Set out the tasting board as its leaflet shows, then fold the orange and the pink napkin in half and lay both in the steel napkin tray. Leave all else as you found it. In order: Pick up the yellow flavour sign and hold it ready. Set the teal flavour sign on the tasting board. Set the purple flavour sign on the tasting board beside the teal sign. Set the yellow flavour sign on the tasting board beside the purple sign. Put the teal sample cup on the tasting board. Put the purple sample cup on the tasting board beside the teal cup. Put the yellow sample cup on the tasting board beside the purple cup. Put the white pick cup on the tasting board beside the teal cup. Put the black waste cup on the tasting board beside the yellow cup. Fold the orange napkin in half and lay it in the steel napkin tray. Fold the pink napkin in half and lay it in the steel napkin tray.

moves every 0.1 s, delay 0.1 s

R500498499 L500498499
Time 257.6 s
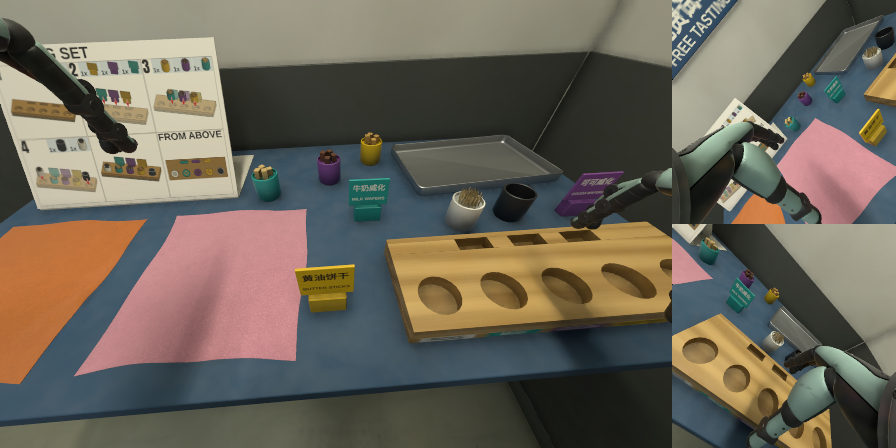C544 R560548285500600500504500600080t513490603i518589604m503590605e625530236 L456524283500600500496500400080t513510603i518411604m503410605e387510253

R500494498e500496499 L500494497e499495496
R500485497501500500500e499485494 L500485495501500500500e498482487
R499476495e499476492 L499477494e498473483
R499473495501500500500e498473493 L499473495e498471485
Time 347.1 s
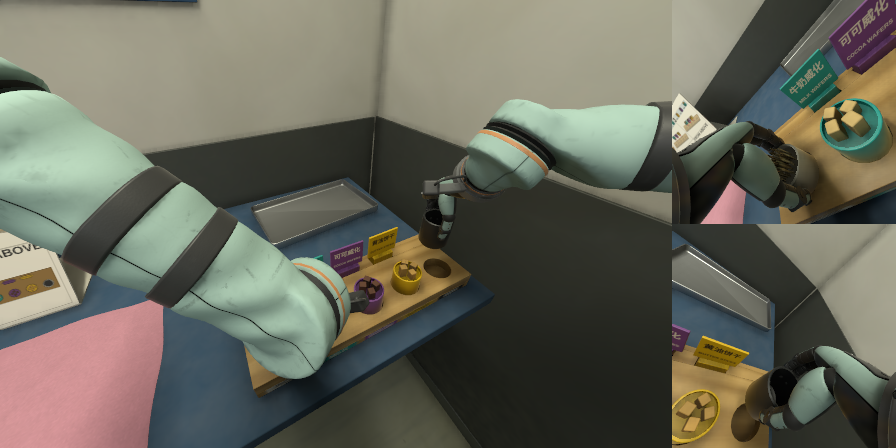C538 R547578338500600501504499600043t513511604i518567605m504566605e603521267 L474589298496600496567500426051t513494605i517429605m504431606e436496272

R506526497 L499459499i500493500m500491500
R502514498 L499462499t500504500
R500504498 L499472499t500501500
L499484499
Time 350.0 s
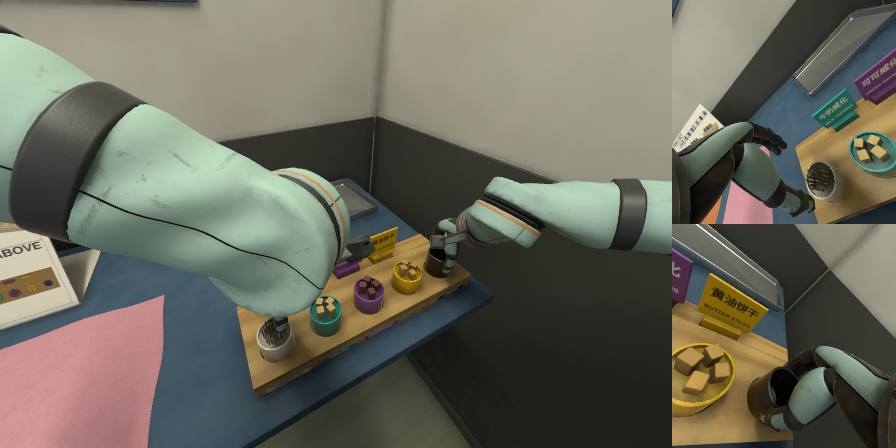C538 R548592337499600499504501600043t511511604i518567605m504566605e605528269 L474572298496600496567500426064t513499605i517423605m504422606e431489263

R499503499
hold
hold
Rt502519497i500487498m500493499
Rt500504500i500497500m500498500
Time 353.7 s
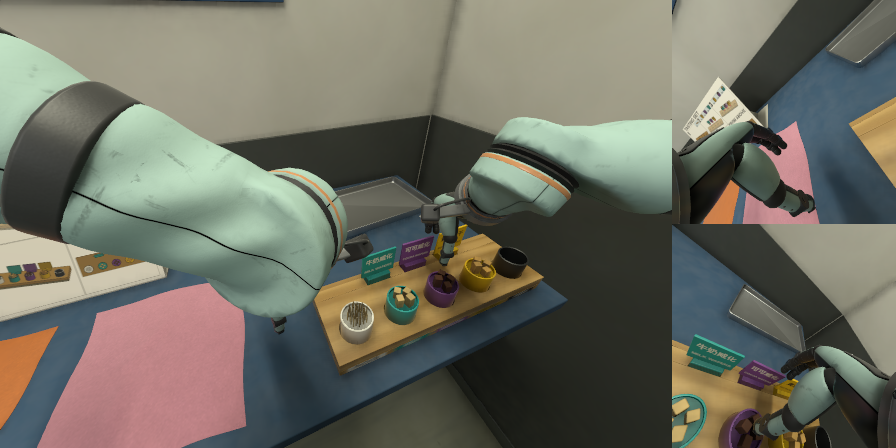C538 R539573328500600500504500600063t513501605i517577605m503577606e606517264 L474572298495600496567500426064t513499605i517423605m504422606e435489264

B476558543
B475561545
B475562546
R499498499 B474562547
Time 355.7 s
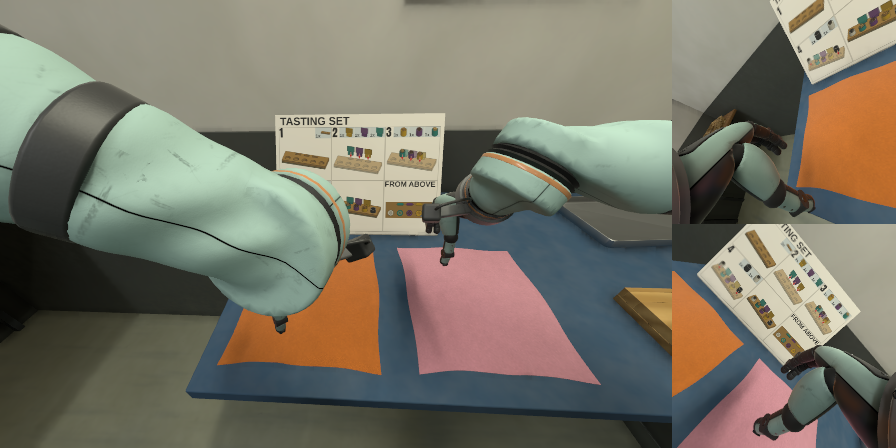C538 R539572328500600500504500600063t513501605i517577605m503577606e602518265 L474572299496600496567500426064t513499605i517423605m504422606e431489263

hold
L499499500500501500500i500501500
Rt500503500i500498500m500499499 L497503506500505500500t500499500e489511512
Rt500516500i500490500m500495499 L494508512501510499500t500489500i500507500m500503499e479521520
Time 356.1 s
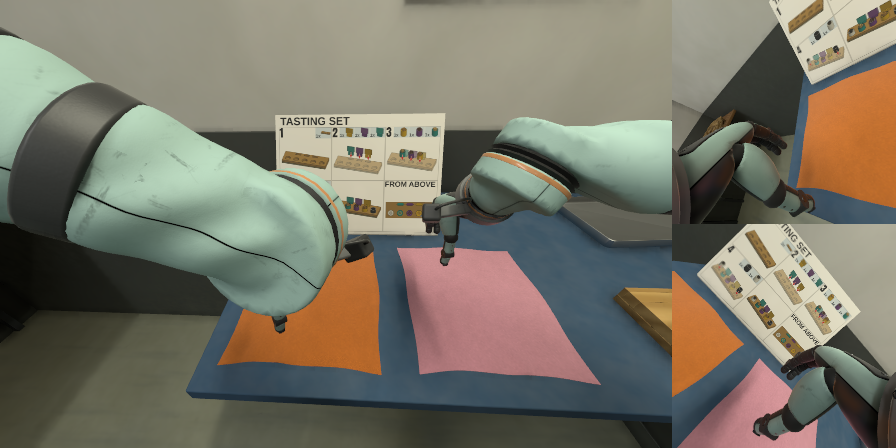C537 R539572328500600500504500600062t513502605i517577605m503576605e602518265 L473573300495600496565500424064t513499605i517423605m504422606e429491265

Rt500503500i500498500m500499500 L490513518501514499500t500498500i500502500m500502499e473525521
Rt501515499i500490500m500494500 L488515521501516499500t500492500i500506500m500503499
Rt500494500i500503500m500500501 L489516522501517498500t500502500i500498500m500501500
R498499498m500501500 L489516522501518498500t500502500
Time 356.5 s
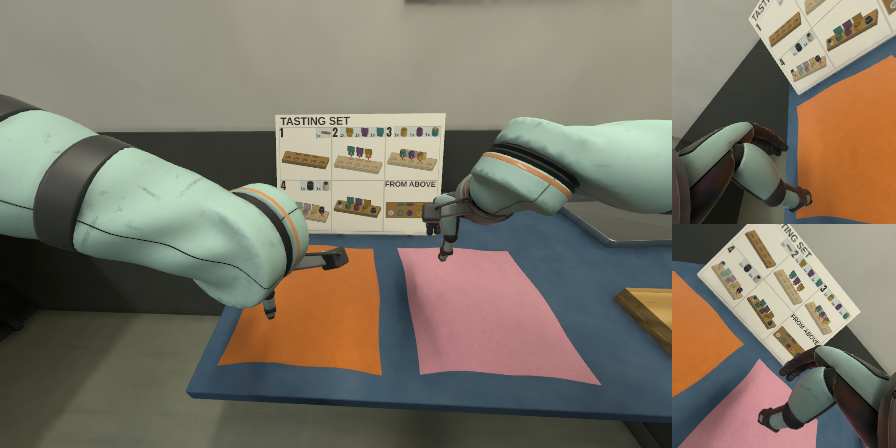C538 R540572328500600500504500600044t513513605i517569606m503572605e602518265 L469580309497600498545500411053t513492605i517428605m504425605e417502272

R489506498 L489517522501518499500
R478514498 L489518523501518499500
R469521499500501500500 L489518523501518498500
R463526499 L488519523501517498500
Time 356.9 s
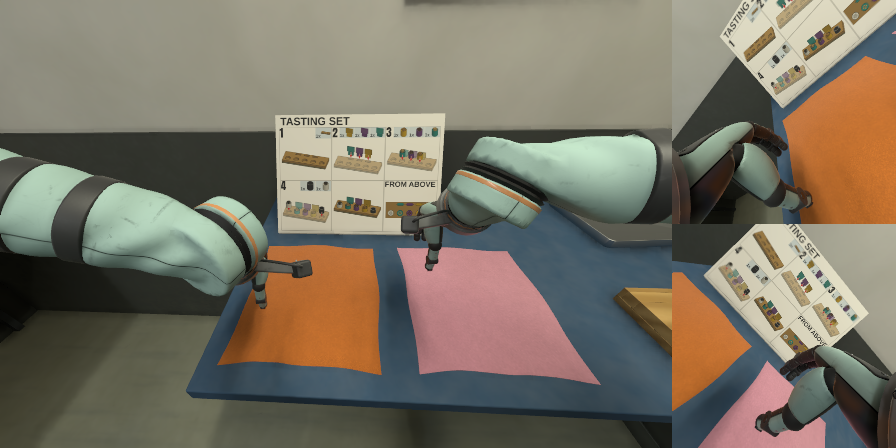C538 R531579328500600500505500600057t513504605i517574605m503575605e596519271 L464588320498600499519500402058t513495605i517425605m504425605e404515275

R462528498501501500500 L489520522501517498500
R463528497 L491520519502516498500
R466528497 L494518514502512499500
R471528498 L496515509501507499500
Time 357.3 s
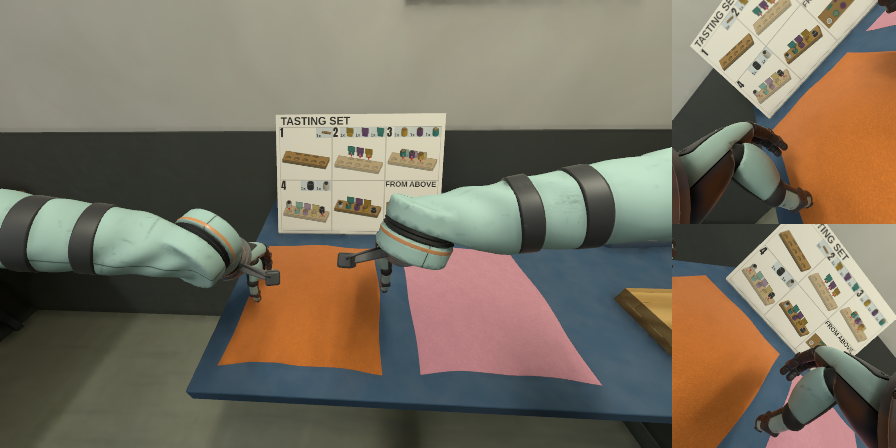C538 R514592327500600501506499600057t513504605i517574605m503575605e581524281 L461598328499600501497501400058t513496605i517425605m504425605e397525275

R481523498500501500500 L498508504500504499500
R490516498 L500502500
R496508498
hold
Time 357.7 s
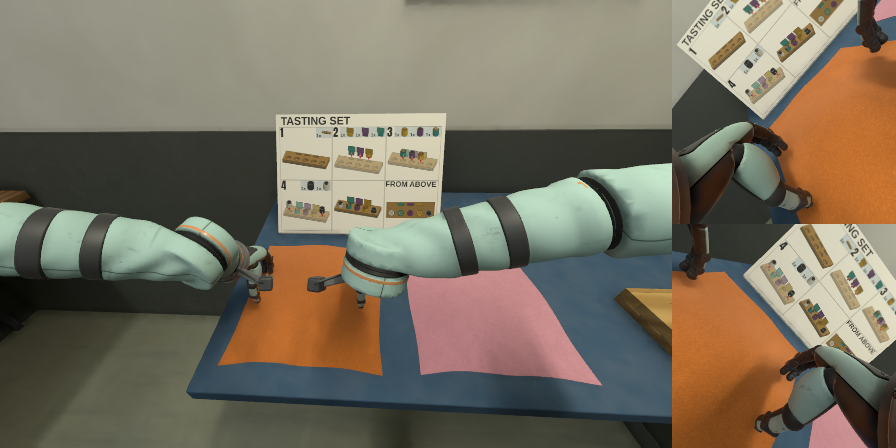C538 R508600326501600500507499600057t513504605i517574605m503575605e574528285 L460600330500600501493501400058t513496605i517425605m504425605e396527276

hold
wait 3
L501497499
R502499499
L501498499
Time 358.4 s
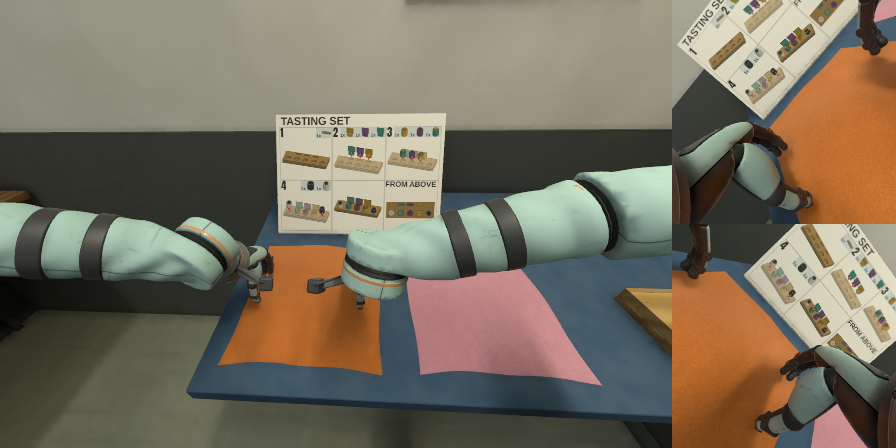C538 R509600326500600501507499600057t513504605i517574605m503575605e575528285 L460600330500600501493501400058t513496605i517425605m504425605e396527276

hold
R500498500
L501499499t500502500i500498500m500499500
L503504500
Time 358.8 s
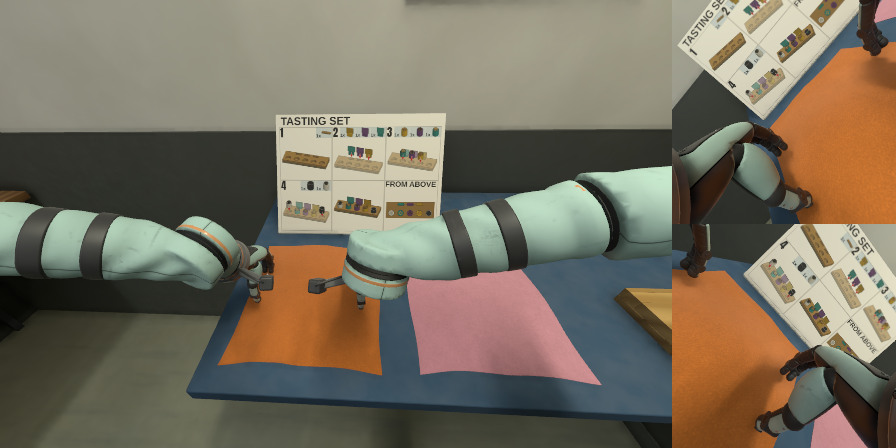C538 R509600327500600501507499600057t513504605i517574605m503575605e575528285 L460600330500600501493501400058t513496605i517425605m504425605e396527276

L505509501501499501500
L504511500
L502510499
L500505498
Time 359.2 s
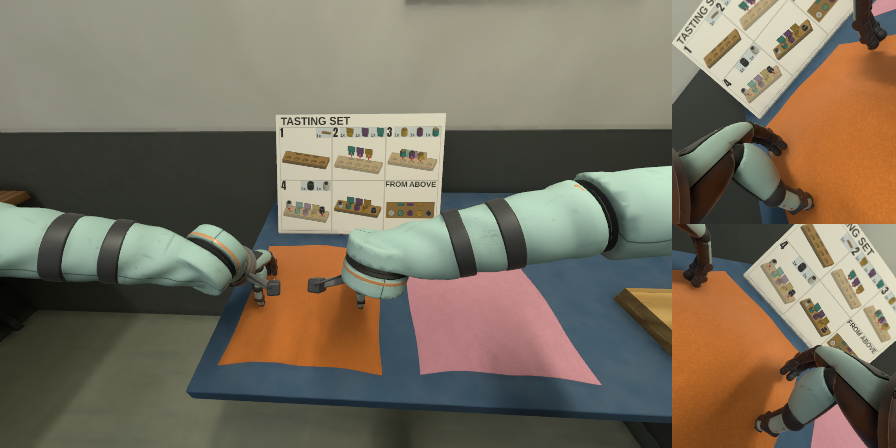C538 R508600327500600501507499600057t513504605i517574605m503575605e574528285 L461605330499600502494501400061t512497605i517423605m504424605e398529278

hold
L500503499t501501500
Lt501502500
hold
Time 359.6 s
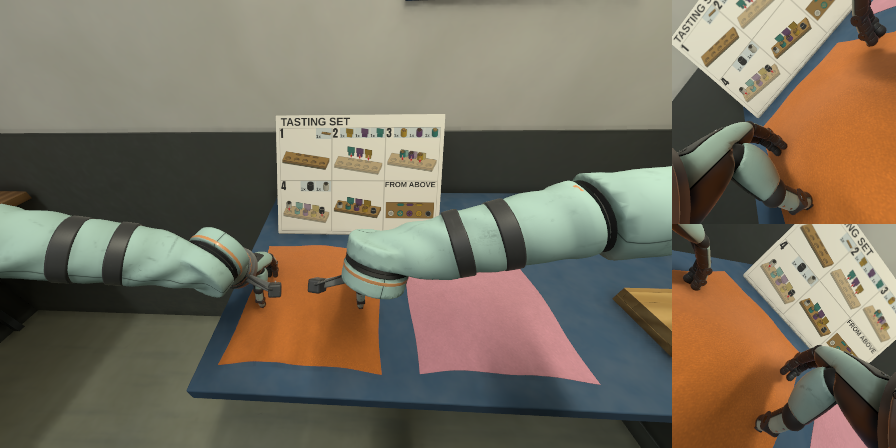C537 R508601327500600501507499600057t513504605i517574605m503575605e574529286 L461605331499600501494501400061t512497604i517423605m504424605e398529279

Lm500499501
hold
Lt502502500
L500502499
hold
Lm499498500
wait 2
Lt504487500i500512500m500513500
Lt505474500i501514501m500511502
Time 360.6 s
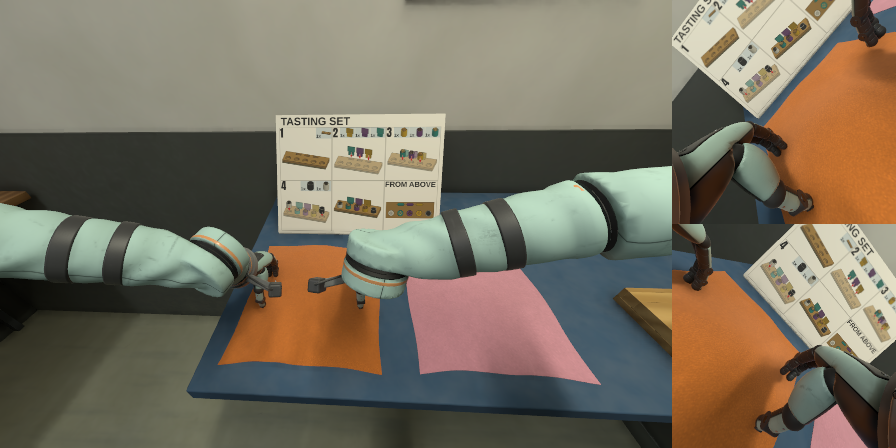C538 R508600327500600501507499600057t513504605i517574605m503575605e574529286 L461605331499600501494501400059t512497604i517426605m503425605e398529279

Li502515500m500514500
Lt504475499i501513499m500515499
Lt504475497i500514499m500516498
Lt504477497i499513499m500514498
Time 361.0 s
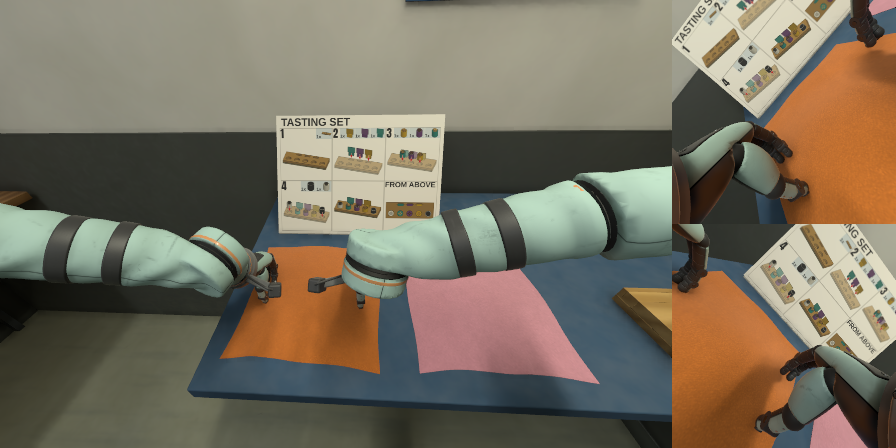C537 R509600327500600501507499600057t513504605i517574605m503575605e574529287 L462604331500600501494501400028t514484606i519445605m503441605e398529279

Li499513498m500514497
Lt504470492i499512496m501514496
L499504502501500500500t504468490i499508497
Lt504468488
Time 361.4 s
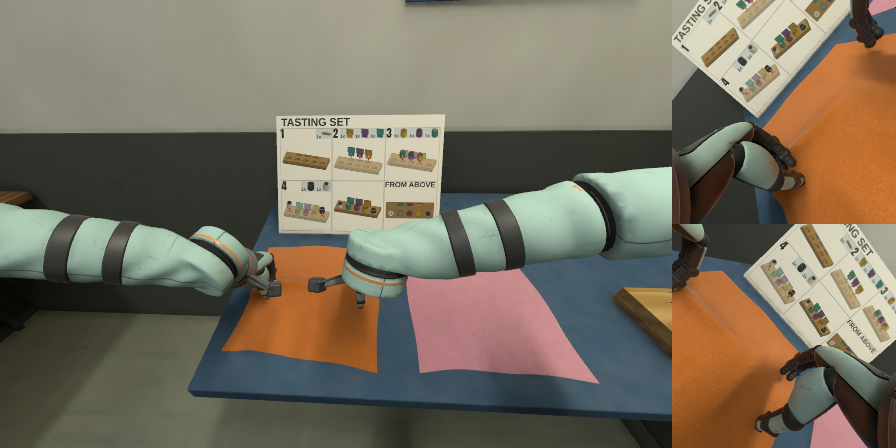C537 R508600327500600501507499600057t513504605i517574605m503575605e574529286 L461605331500600501494501400000t516465604i518457603m504458601e398529279

L500502501t502487495
Lt502495498
Lt502499499
Lt496509501i500495501m499491504
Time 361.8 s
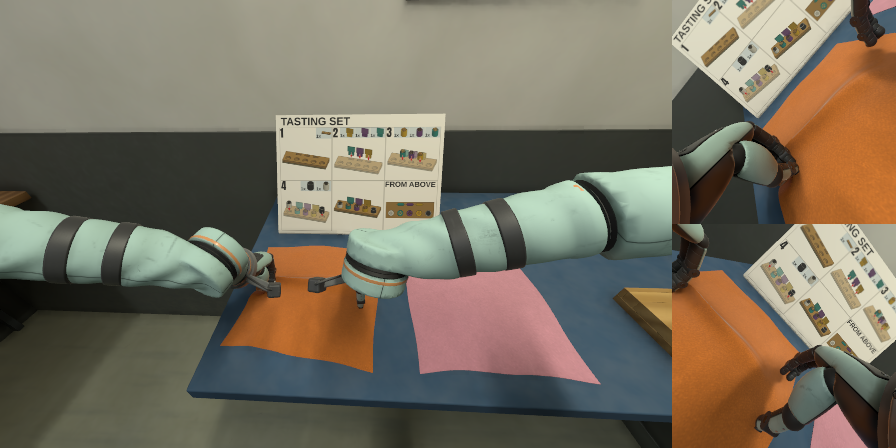C538 R508600327500600501507499600057t513504605i517574605m503575605e574529286 L461605331500600501494501400000t516465604i517456604m504459601e398529279

L500497499t495516501i500489502m499485505
L500493499t495524500i500484501m499484503
L501491502t497526499i500482501m500480501
L501493506t500514499i500486500m500478499
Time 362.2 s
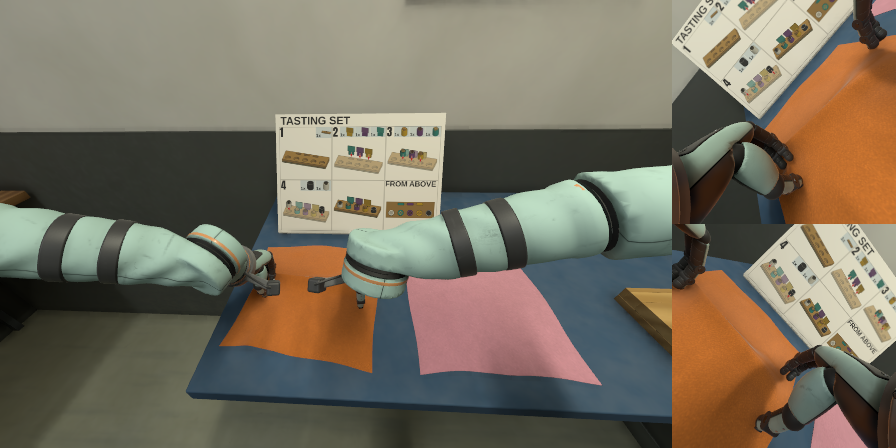C538 R508600327500600501507499600057t513504605i517574605m503575605e575528285 L461603331500600501494501400038t512489604i518438605m503438605e398528278

L501496509t501504500i500492500m500488500
L502498508m500497501
L501499504m500503501
L500499501500500500500
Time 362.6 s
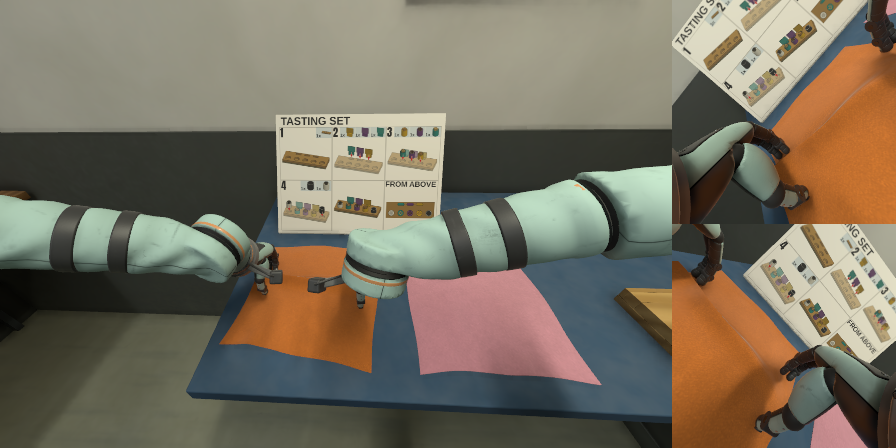C538 R508600327500600501507499600057t513504605i517574605m503575605e574528285 L462602334500600501494501400045t512490604i518433605m503431605e399528279

hold
hold
hold
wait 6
L501504499t500501500i500499500m500499500e503501503
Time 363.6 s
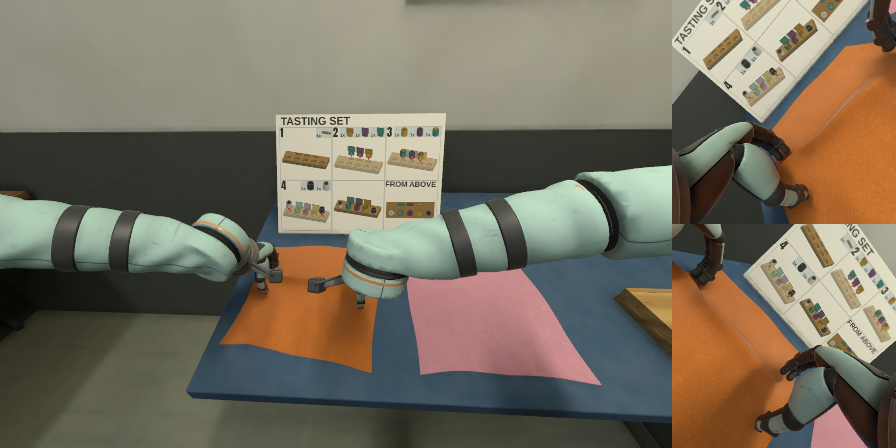C538 R508600327500600501507499600057t513504605i517574605m503575605e575528285 L462602335500600501494501400044t513489604i518433605m503432605e399529279

L501510499e504504505
hold
L500502498i500499500m500499500
hold
Lt501501501
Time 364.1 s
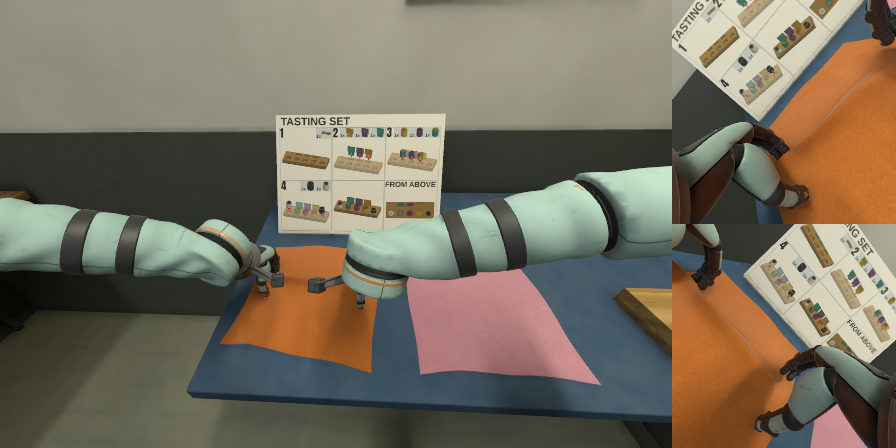C537 R508600327500600501507499600057t513504605i517574605m503575605e574529286 L462605335500600501494501400045t512489604i518431605m503431605e400529280

hold
Lt501502501
Lt502494500i500507500m500507500
Lt503481500i501509502m500510502
Lt503478500i501512501m500513500
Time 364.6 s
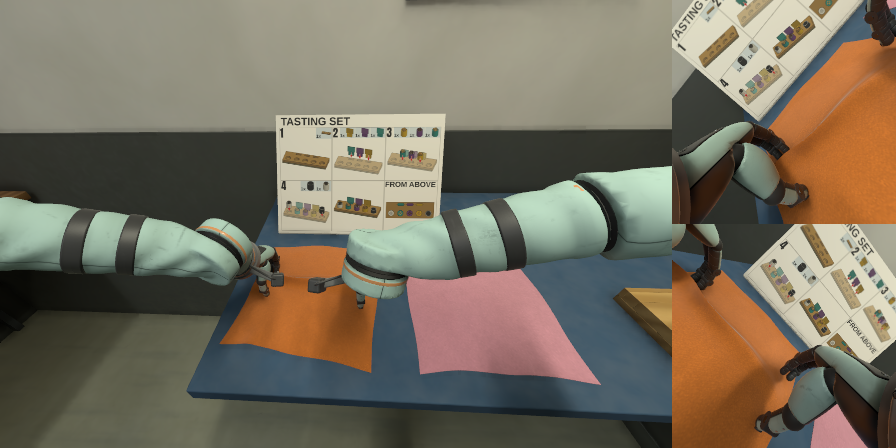C537 R508600327500600501507499600057t513504605i517574605m503575605e574529286 L462605335500600501494501400040t513487605i518436606m503433606e400529280

Lt503477499i500513499m500514499
Lt502484498i499516497m500516497
Li499515496m500515496
Li499512497m501513496
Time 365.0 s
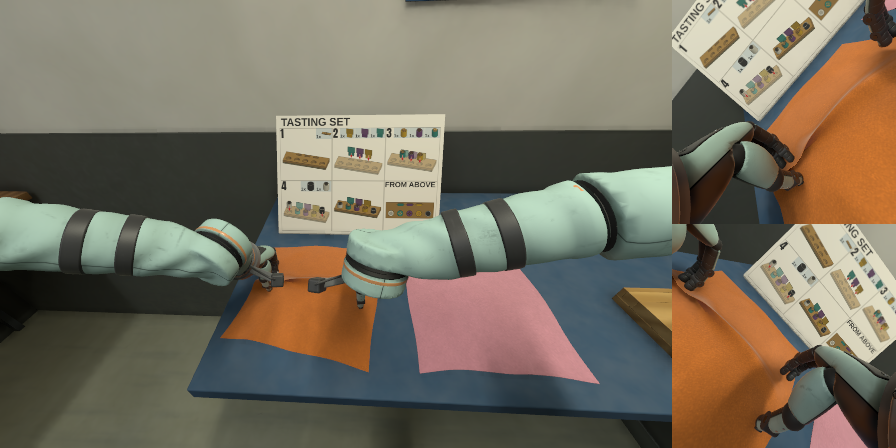C537 R508600327500600501507499600057t513504605i517574605m503575605e574529286 L462604335500600501494501400009t514474606i518454604m503450604e400529280

hold
hold
Lm500502499
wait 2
R503504501t500498500i500503500m500502500 L500503501
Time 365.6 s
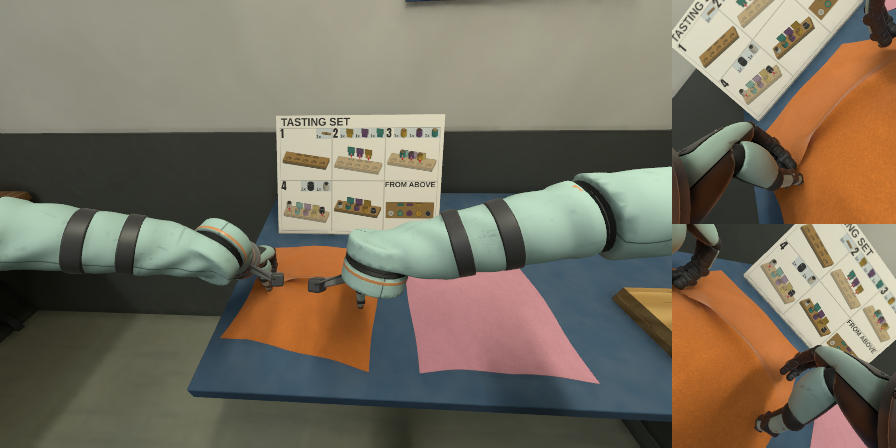C537 R508600327500600501507499600057t513504605i517574605m503575605e574529286 L462604335500600500494500400001t514474606i517460602m504459601e400529280

R504509502500499501500 L500502501
R503511502 L500501502
R502509501 L500499501t502490497
R501504499 L500498500
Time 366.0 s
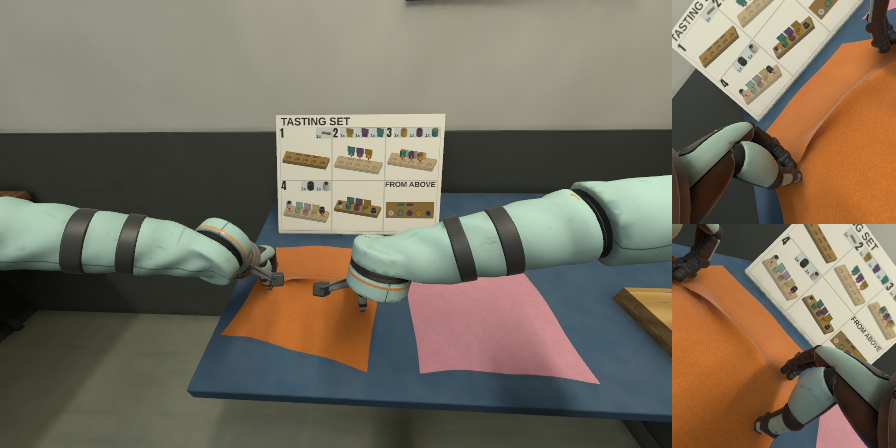C538 R510604328499600501506500600061t513503605i517576605m503576605e575531286 L462604335500600500494500400000t515470605i517460602m504460601e399529280

L500496499
hold
hold
hold
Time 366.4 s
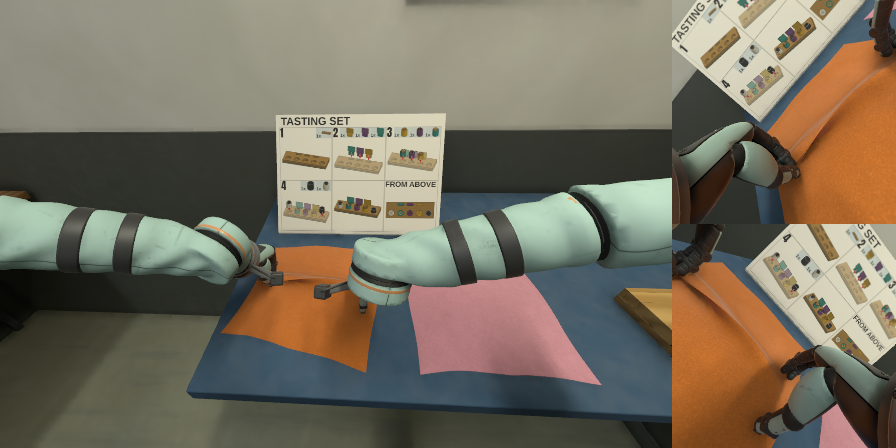C538 R510605328499600501506499600061t512503605i517577605m503576605e576531286 L462604335500600501494501400000t515467604i517458603m504460601e399529279

R500502499m500501501
hold
R501499499t500499500
Rt501499499
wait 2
R500499499
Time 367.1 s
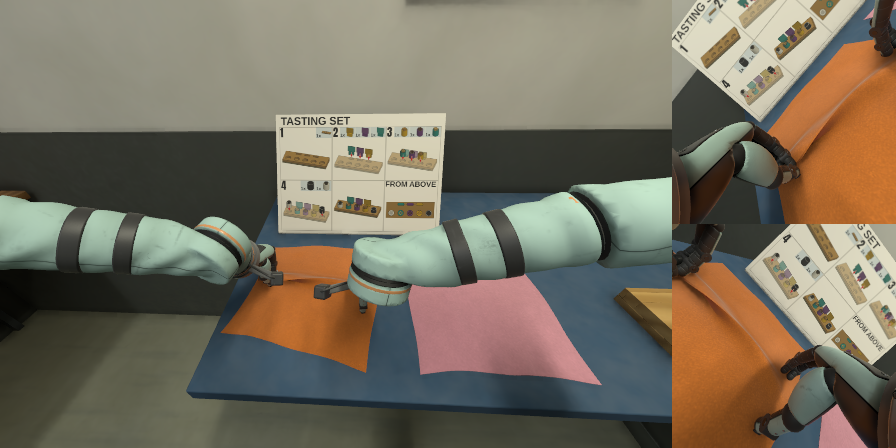C538 R510604327500600501506499600062t513502604i517577605m503576606e576531286 L462604335500600501494501400000t515467604i517458603m504460601e399529279

Rt500500501m500501500
R500494499
R500487499
R500488499
R500494499
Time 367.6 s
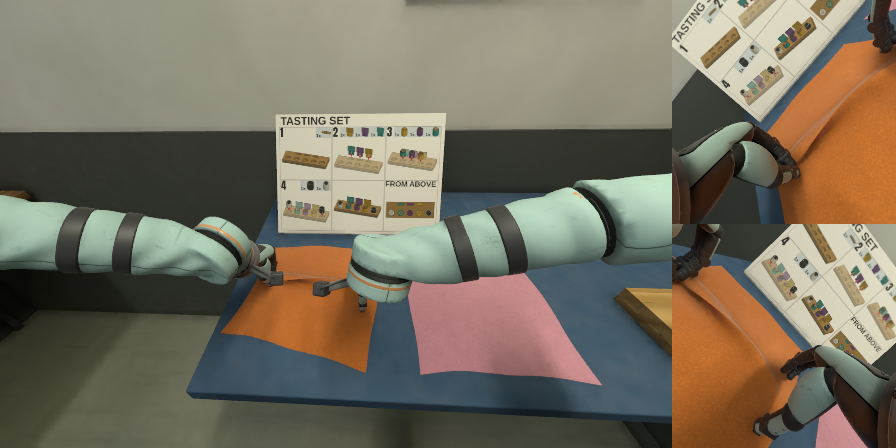C538 R509601327499600501506499600062t513502605i517577605m503577606e576529285 L462604335500600501494501400000t515467604i517458603m504460601e399528279

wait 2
Rm500499500
hold
L500498499t498505500i501491502m499490504
L500496500t498511500i501485502m499484504
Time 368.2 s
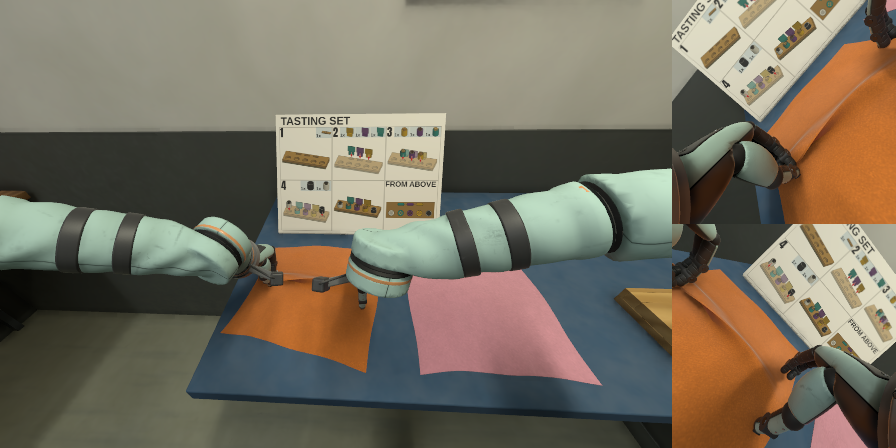C538 R509601327500600501506499600062t513502605i517577605m503577606e576529285 L462604335500600501494501400000t515467604i517458603m504459601e399529279

L501494501t498516500i500481502m500484503
L501495503t499518500i500481501m500484502
L500497503m500486501
L500499502i500490500m500488501
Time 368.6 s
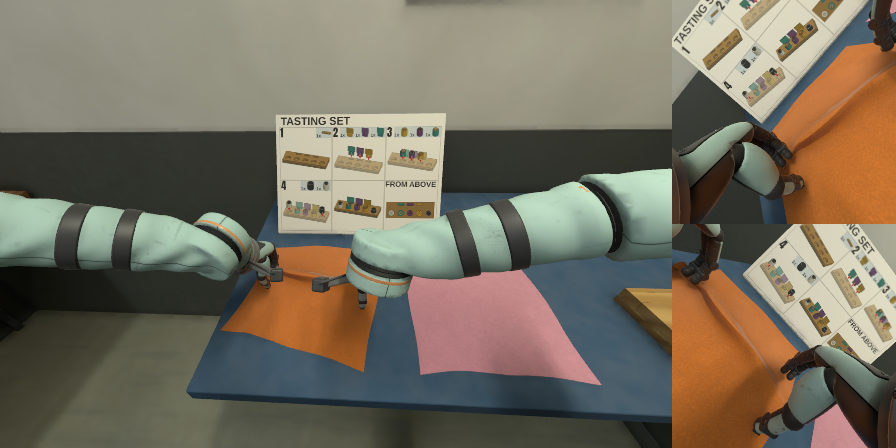C538 R509601327500600501506499600062t513502605i517577605m503576606e576529285 L462602336500600501494501400032t513484605i518438605m504441605e399528279

Li500494500m500491500
L501500499i500496500m500494500
Lt500501500m500498500
Li500499500
